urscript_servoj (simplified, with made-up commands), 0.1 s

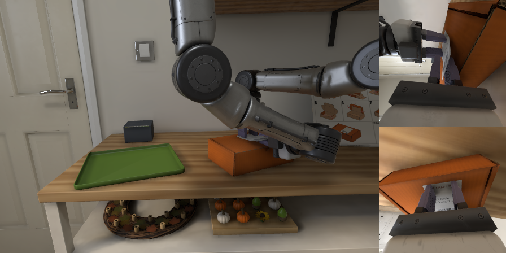R joints -1 -8 -37 85 -7 -89 15, 317 39 84, 1 0 -100, 38 -92 0, 36. L joints -2 2 -80 68 -77 -98 27, 234 4 90, 91 37 -17, -16 -6 -99, 13. Torso joints 681. Base. Camera -381 241 288, 97 0 -25, -1 -100 -3
right: servoj([-0.0127, -0.1407, -0.6514, 1.4863, -0.1196, -1.5549, 0.2652])
right: rq_move(157)
left: servoj([-0.0336, 0.0426, -1.4018, 1.1877, -1.3455, -1.7046, 0.4673])
left: rq_move(219)
set_torso([0.681])
set_base([0.000, 0.000, 0.0000])

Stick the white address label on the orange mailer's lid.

right: servoj([-0.0096, -0.1424, -0.6491, 1.4716, -0.1162, -1.5476, 0.2646])
left: servoj([-0.0339, 0.0442, -1.4019, 1.1914, -1.3459, -1.7049, 0.4648])
